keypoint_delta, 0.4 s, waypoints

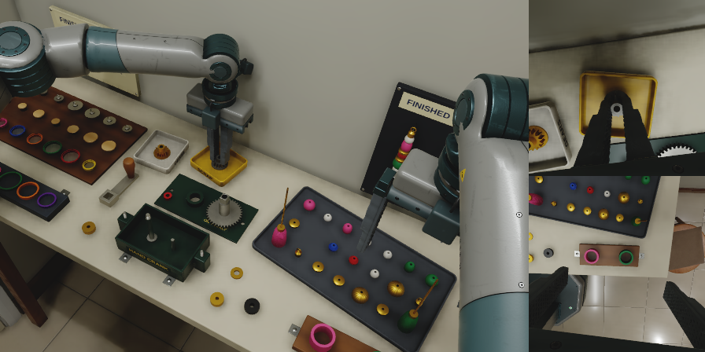R 230 529 313, 0 100 0, 83 0 -55, 128. L -43 790 733, 0 100 0, 89 0 -45, 15. Camera 822, 5 76 65, 100 -7 0

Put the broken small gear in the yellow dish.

R500500499500500501500499501 L500503499514500493484500508
